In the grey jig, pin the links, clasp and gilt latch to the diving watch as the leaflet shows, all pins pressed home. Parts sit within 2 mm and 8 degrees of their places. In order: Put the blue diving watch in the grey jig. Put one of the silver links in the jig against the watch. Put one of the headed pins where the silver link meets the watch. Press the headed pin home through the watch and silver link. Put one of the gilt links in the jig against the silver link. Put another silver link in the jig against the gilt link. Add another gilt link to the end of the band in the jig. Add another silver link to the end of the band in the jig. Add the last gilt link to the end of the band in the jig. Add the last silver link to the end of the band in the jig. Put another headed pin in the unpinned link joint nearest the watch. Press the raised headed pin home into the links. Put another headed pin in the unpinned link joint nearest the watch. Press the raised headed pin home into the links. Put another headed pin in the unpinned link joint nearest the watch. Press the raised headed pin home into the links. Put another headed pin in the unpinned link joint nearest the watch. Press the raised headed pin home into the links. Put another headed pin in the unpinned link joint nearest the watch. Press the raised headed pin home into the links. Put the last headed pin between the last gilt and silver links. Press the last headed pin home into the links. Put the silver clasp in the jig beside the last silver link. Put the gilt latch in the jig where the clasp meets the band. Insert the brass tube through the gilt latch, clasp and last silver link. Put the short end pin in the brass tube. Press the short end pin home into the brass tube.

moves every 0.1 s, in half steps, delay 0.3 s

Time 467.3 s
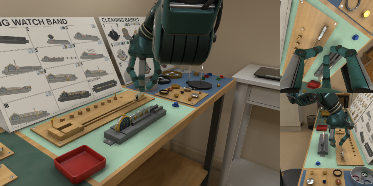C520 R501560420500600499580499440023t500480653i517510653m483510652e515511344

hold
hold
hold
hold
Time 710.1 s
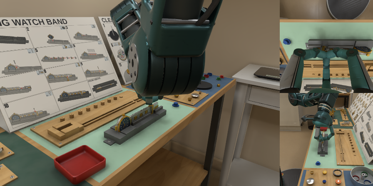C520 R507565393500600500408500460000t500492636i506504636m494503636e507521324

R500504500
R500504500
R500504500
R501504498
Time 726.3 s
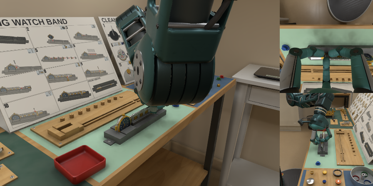C520 R510569391499600502408500461011t500485636i513508636m491505631e509522320

R497496503m485509513
R497494501
R499492502t500498500i502501500m487508507
R499486502t500495500i505503500m486508503
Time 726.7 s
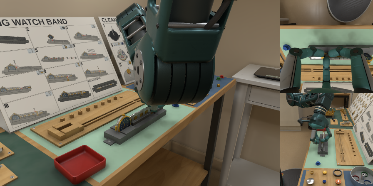C520 R510568391499600502408500461013t500485636i513508636m488507637e509522320

R499480502t500498500i501501500m491505502
R497480501t500495500i505503500m496502496
R499484502t500493500i506503500m504498493
R500490500t500494500m505497493
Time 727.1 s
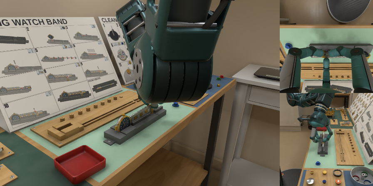C520 R510565391499600501408500461025t500483636i515509636m476514645e508522321

hold
R500498500
Rm501499499
hold
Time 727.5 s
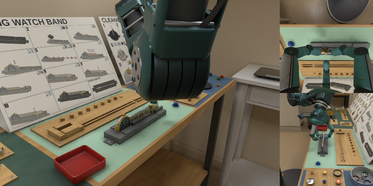C520 R510562391500600500408500460034t500476636i521512636m476514639e508521322

hold
R498494499500496500500t500494500i505503500m496502499
R496486500500492500500t500490504i509505505m491505505
R488482503500490500500t500487510i512507512m490506510
R478480506500488500500t500488513i508505511m489507513
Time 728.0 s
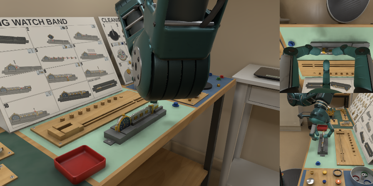C520 R510562391500600500408500460034t500475636i522513636m478513637e508521322

R468480508500486500500i507504508
R459484508500486500500t500496504
R454488510500486500500
R449490510500486500500
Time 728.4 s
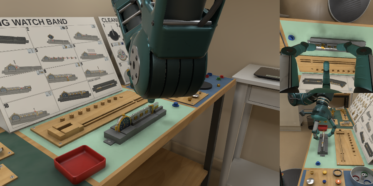C520 R506557392500600500412500452066t500458649i535520648m464521649e507521323

R451492511500488500500
R456494511500488500500
R462496512499490502500
R470498509499490502500
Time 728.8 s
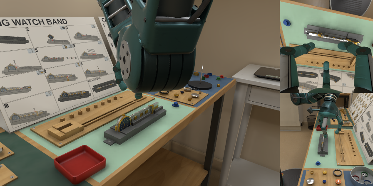C520 R496555394500600500418501443069t500457650i537521650m463521650e503519326

R485500504
R495500502
hold
hold
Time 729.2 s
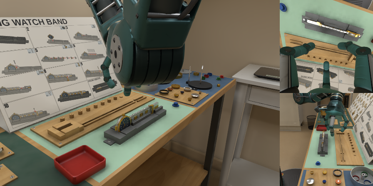C520 R489554396500600500422500438069t500457650i537521650m463521650e501518328

hold
hold
hold
hold
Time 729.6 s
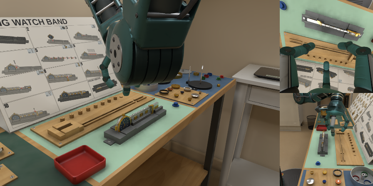C520 R489554396500600500422500438069t500457650i537521650m463521650e500518328

hold
hold
hold
hold
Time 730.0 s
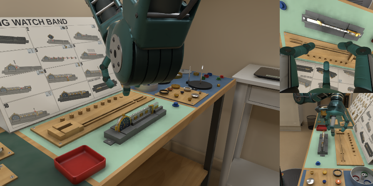C520 R489554397500600500422500438069t500457650i537521650m463521650e500518328

done
